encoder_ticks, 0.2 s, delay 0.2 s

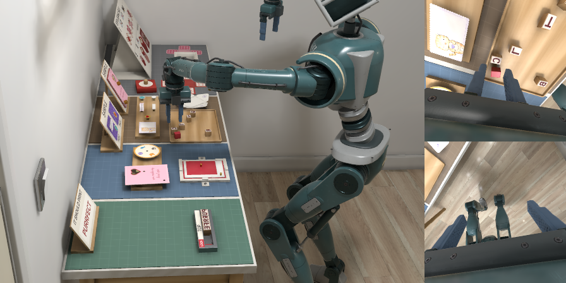R joints 122 42 -93 108 -61 100 -111, 382 -153 303, 0 0 -100, 0 -100 0, 110. L joints 100 44 -115 80 101 -75 -15, 538 288 71, 0 0 -100, -75 -66 0, 32. Torso joints 349. Base. Camera -454 1845 1069, 41 -76 -51, -87 -49 4
3437,2522,991,3281,1351,3183,780,110,3189,2543,744,2954,3194,1200,1872,32,349,0,0,2048

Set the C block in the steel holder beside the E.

3437,2523,991,3281,1351,3183,779,110,3184,2535,747,2946,3193,1203,1873,32,349,0,0,2048
